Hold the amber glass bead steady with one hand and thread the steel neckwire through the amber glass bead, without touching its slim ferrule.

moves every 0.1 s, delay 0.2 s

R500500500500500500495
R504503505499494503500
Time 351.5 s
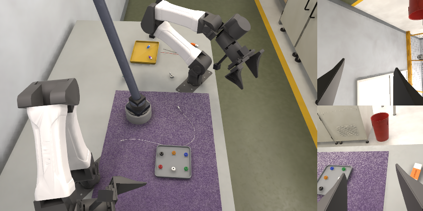C550 R493657303591537521520506402075 L586667412558552437580479556075

R511507514497485507490
R516510521494477510500
R518510525493474510485
R517511526492473510500
R515511527492473510495
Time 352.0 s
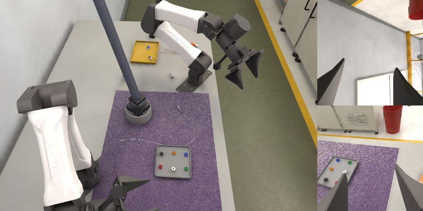C550 R497660308582545535538504408062 L586667412558552437580479556075

R513511528492474510500
R513512528491473509495
R512512529490473508500
R511512529490473508495
R508512529490473507500
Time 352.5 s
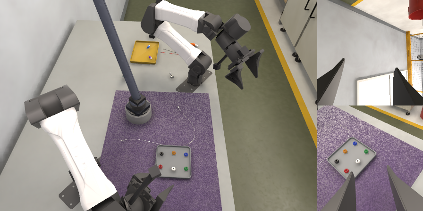C550 R505665320555561557572500430050 L586667412558552437580479556075

R508512528489473507495
R508512528488474506500
R508511530488474505495
R507512531488473504500
R506513532487473503495
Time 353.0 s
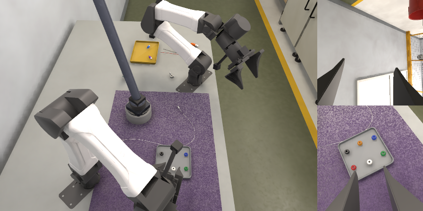C550 R510671333524576561593499464035 L586667412558552437580479556075

R507514531487473502500
R508515530487473500500
R506519525489477500500
R502524520491483500500
R500526514494489501500
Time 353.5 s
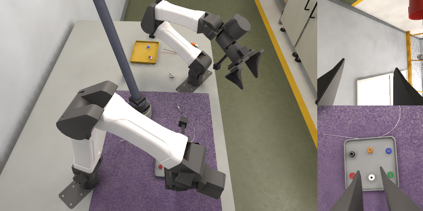C550 R514677347499587549600499505030 L586667412558552437580479556075

R500523509498495501497
R498518506500499502497
hold
hold
hold
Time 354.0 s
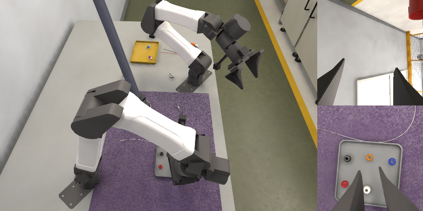C550 R514685352493590543599500516027 L586667412558552437580479556075

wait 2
R499507509500501500500
R498511515500502499497
R496517518500502500500
R496519515501502500500
R498517510
R499515506
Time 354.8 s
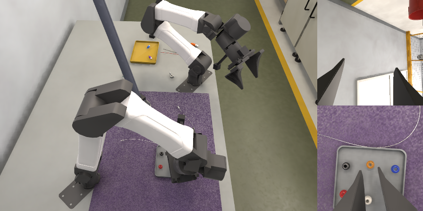C550 R514690356493590543599501514024 L586667412558552437580479556075

R499511503
hold
hold
hold
R497503503501500502496
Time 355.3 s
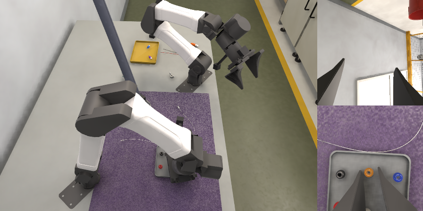C550 R514695358495590543599499513024 L586667412558552437580479556075

hold
R497503503501500502496
hold
R498503502501500501496
hold
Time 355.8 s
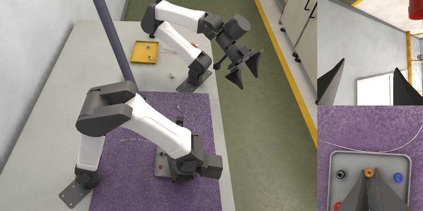C550 R514695358495590543599499513016 L586667412558552437580479556075

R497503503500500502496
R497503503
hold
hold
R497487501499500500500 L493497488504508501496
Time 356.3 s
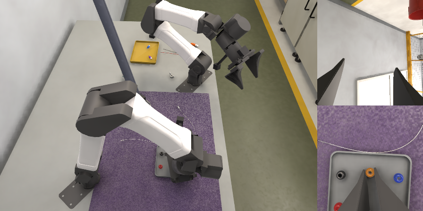C550 R514695358495590543599500513013 L586667412558552437580479556075

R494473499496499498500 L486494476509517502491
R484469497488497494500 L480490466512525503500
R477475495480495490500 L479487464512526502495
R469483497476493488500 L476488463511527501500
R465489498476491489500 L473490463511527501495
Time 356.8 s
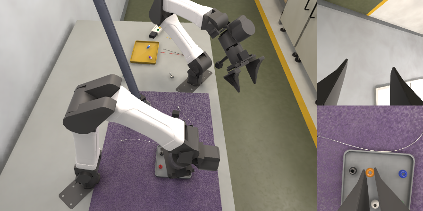C550 R510687357497594535599498516014 L580666404541561432591478535061

R463493500476489489500 L469494465512527501500
R463495502477487489500 L466494466512528500495
R465497504479484488500 L464495467511528499500
R467498506481482487500 L462496467511528498495
R469500508483481486500 L459499468511528497500
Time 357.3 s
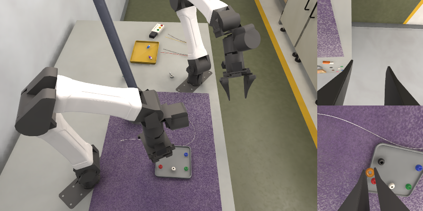C550 R495682358513599499593488536013 L566663387510573433597477489051

R471500509485480487500 L456500470511528497496
R473501510486478488500 L453503473511528497500
R474501512487477488500 L450505474510528497495
R474503513487475488500 L448508477510528496500
R474504513487475489500 L447509480510527496496
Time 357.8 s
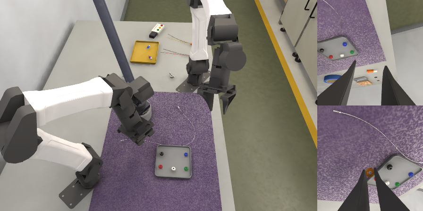C550 R483681364537591483572482567013 L546663373485584447581480445037

R474504512488475489500 L446510485509527495500
R475502513489475488500 L445512490508526495496
R475500515490475488500 L444513494508526495500
R476498517491474487500 L444514497508525495496
R476498517491475487500 L445515500507525495500
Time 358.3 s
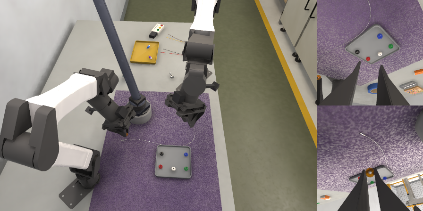C550 R471682372559580489537486592013 L521668366473591468549485414029

R476498518492475486500 L446516504507524495496
R476498518492476486500 L447517507507524494500
R476497518494478487500 L449518509507524494497
R479497515495482489500 L452520512506523495500
R482497511496486491500 L458522514506521496500
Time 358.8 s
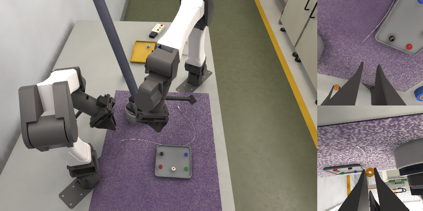C550 R460682379575565505496497600013 L497675367472595490513493401018

R489498507498492494500 L467525512505516497500
R495498504499496497500 L476527509503511497500
R499498503 L483525506
L488521504500502499500
L494516504501500499500
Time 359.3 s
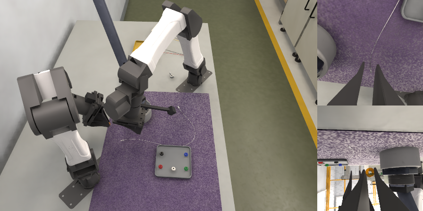C550 R454682383580559514480503598013 L481685372476597503487500401018

L498512504
hold
hold
L501511501502502500500
L501516499503503502500
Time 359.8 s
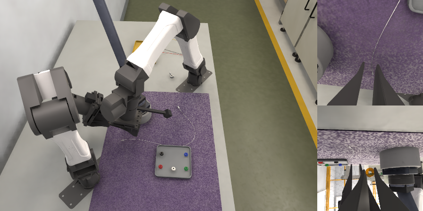C550 R454682383580559514480503598013 L479688373476597502487499401018

L500519499503504502500
L501519498
L501517498
L502515499
L502514500
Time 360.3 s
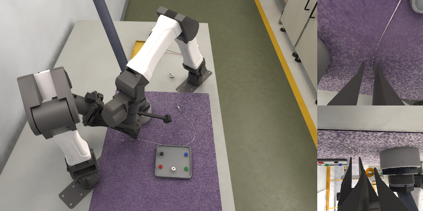C550 R454682383580559514480503598013 L479693372474596505483500401018

L502514500
L502512500
L502513500502500500482
hold
hold
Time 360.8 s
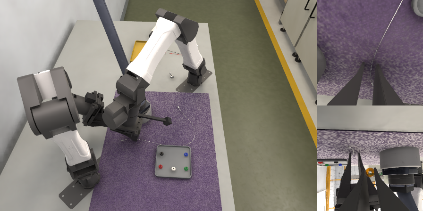C550 R454682383580559514480503598013 L479695372474596505483500401018

hold
hold
hold
L503502500501502497500
L504492500500504494517
L506488499499505493500
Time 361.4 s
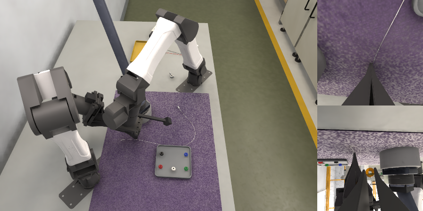C550 R454682383580559514480503598013 L478695372473596505483500401000

L504490497499505494500
L501496498499504496500
hold
hold
L498500499
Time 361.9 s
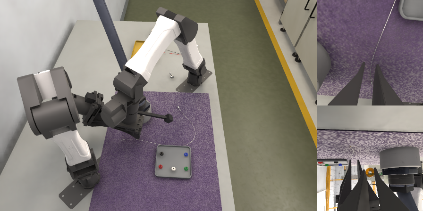C550 R454682383580559514480503598013 L481691372482598505478501402017

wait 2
L498507500500500500500
L497513500
L497516501
L499517503
L501517504
L501517503
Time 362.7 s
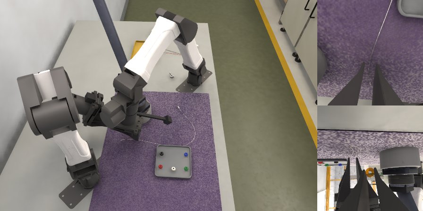C550 R454682383580559514480503598013 L480693371480598504478499402017

L501514503
L500514503502500499483
hold
L500514501501500499500
hold
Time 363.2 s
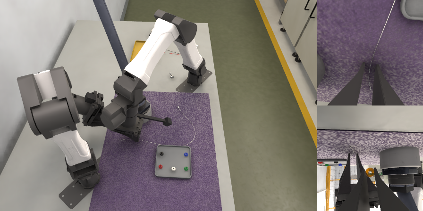C550 R454682383580559514480503598013 L480695372480598505478500402013

hold
hold
R504498500503501499500 L502498499502500504500
R509498497505502498500 L504484498504501509500
R513498495505503498500 L506480501507501514500
R516499493505504497500 L506480502507500517500
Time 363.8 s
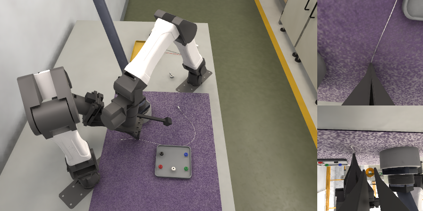C550 R454682383580559514481503598013 L480695371479598505479501402000

R517499493504503497500 L504482499505500520500
R516499493503502496500 L504484498503500521500
R515498494503502497500 L506488498503499521500
R514499494503502497500 L508491500503499521500
R512499494503502497500 L509492501502499521500
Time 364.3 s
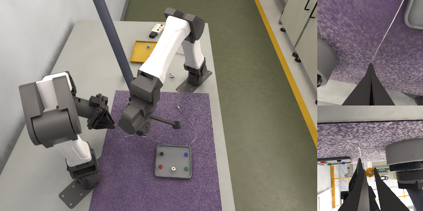C550 R460681380582555514485498599013 L483690372457589517477507403000

R511499495503502497500 L509491501501499521500
R510499496 L508490500499498521500
R509500497502501498500 L508490500498497521500
R508500497502501498500 L508491501497497521500
R507500497502501498500 L508491501496497519500
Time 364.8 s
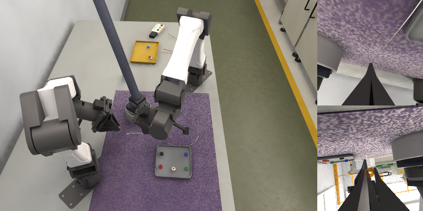C550 R465681377584552513488494599013 L487687372431570520477505403000

R506499497 L508492503497497514500
R506499498501501498500 L507492504499498508500
L504493503
hold
hold
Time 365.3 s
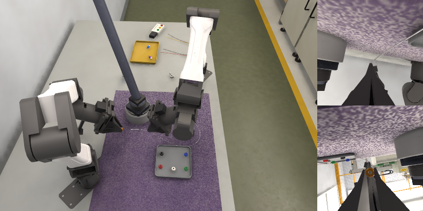C550 R467681376585551513490492599013 L490685373416552515481498402000

hold
L496495498500502502500
L491495495500504501500
L489495492500504501500
L487496492500504501500
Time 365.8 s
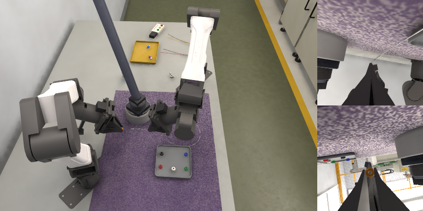C550 R467681376585550513490492599013 L490684374415551516481498402000

L487498497
L489499499
L492499500
hold
hold
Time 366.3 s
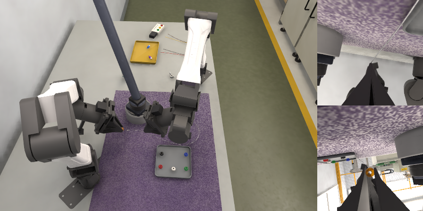C550 R467681376585550513490492599013 L486683372416551519477498403000

hold
L496500498499501500500
L496500497498501500500
L496500497498501499500
L496500497497501499500
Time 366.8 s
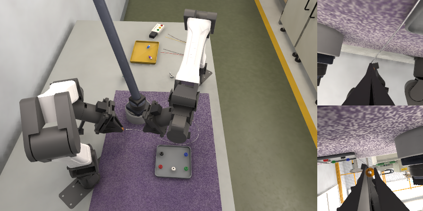C550 R467681376585550513490492599013 L486683372416551519476498403000

L496500498
L496500498498501500500
hold
hold
L498499499499501500500
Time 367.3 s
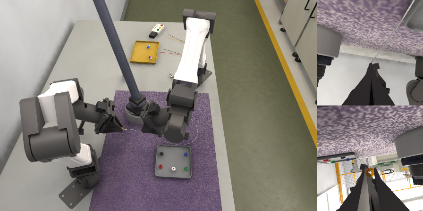C550 R467681376585550513490492599013 L485683372417552519475496403000

L497500500
L496500499498502500500
L496500499
L496500497497501500500
L495500496497501500500
L495500497497502500500
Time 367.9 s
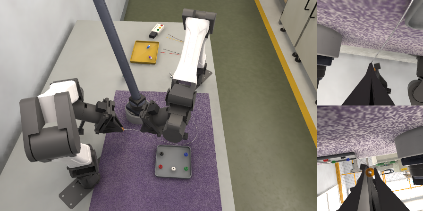C550 R467681376585550513490492599013 L484683372417552520474496404000

L495499498498502500500
hold
hold
hold
hold
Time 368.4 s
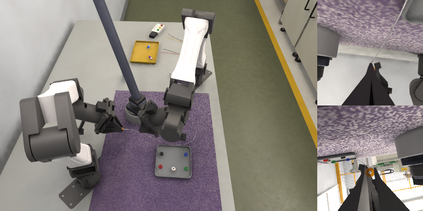C550 R467681376585550513490492599013 L482682372417552520472493404000

L495498500499497500500
L492496502499494500500
L490495504499493500500
L490493504499493499500
L489493502498493499500
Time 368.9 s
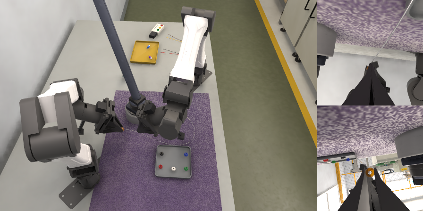C550 R467681376585550513490492599013 L481682372416551516477493403000

L489493502498493500500
L488493502499492500500
L488493501500490500500
L488494501499489500500
L488495501499489500500
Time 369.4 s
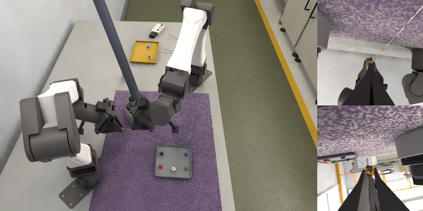C550 R467681376585550513490492599013 L475680372414551506489493401000

L489497501499490500500
L490497500499491501500
L493497500499494501500
hold
hold
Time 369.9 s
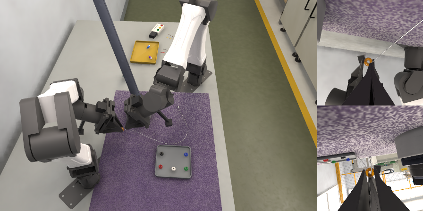C550 R467681376585550513490492599013 L471679372415552492505493400000

hold
hold
hold
hold
hold
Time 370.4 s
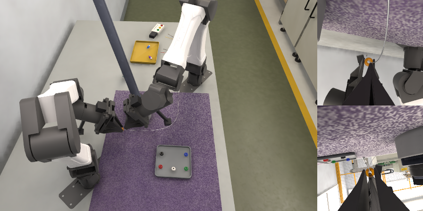C550 R467681376585550513490492599013 L470679372415552492506494400000

hold
hold
hold
hold
hold
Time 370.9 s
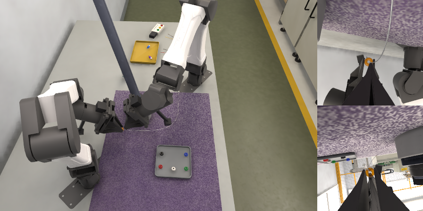C550 R467681376585550513490492599013 L470679372415552492506494400000

hold
hold
hold
hold
hold
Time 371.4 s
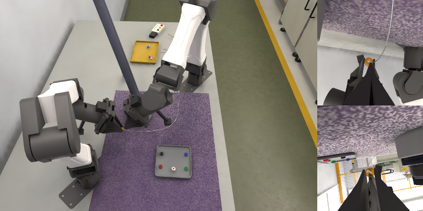C550 R467681376585550513490492599013 L470679372415552492506494400000

L499496500498499500513
L500494500498500501521
L507484500
L515475500498501501510
L524471497498500498500
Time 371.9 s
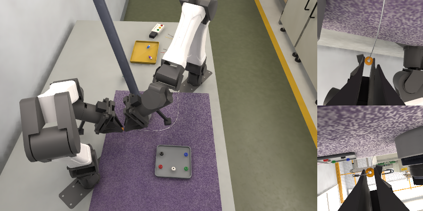C550 R467681376585550513490492599013 L471678372415552491506493400021

R502501499500500500500 L528472492498499494506
R502507499499500506500 L528480492499499489500
R502514500499500512500 L527487494500499484504
R503518500498500516500 L526489496501498482500
R502519500498500516500 L525489496501498482500
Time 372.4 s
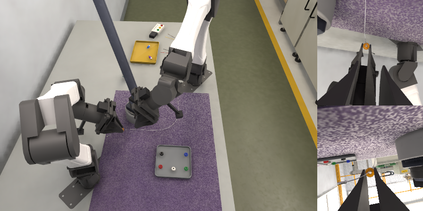C550 R468682376583554513490492599013 L482670371421560491506493400039

R502519499498500515500 L525490497501499481500
R501519499498499512500 L524491498502500481500
R500518498498499508500 L522492498502499483500
R499516497498500504500 L518493498501499486500
R499512496 L511495499500500491500
